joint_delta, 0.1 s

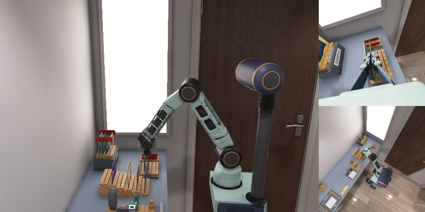R joints -5 27 -17 122 -72 45 -44, 446 -287 130, 6 -79 -61, -100 -8 0, 1. Torso joints 315. Base. Camera 259 1279 850, 8 -96 -27, -100 -8 1

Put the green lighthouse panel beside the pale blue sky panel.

R498502500500499502502499 B500500500
